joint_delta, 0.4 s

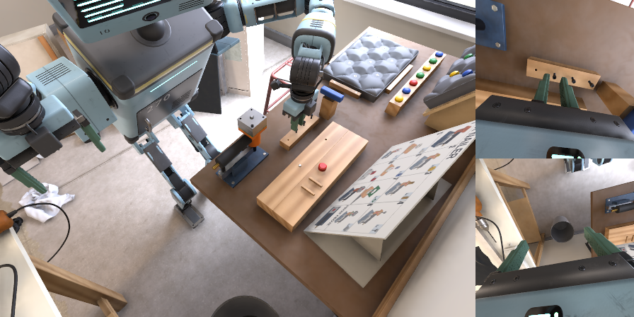R joints 38 132 24 112 -39 97 -147, 340 -344 363, 0 0 -100, 0 100 0, 110. L joints 135 51 -107 118 95 -80 66, 454 226 66, -1 -1 -100, 0 100 -1, 21. Torso joints 346. Base. Camera 787 -312 768, -45 37 -82, 71 69 -8

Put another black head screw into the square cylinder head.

L481497494498481514504500 B500500500
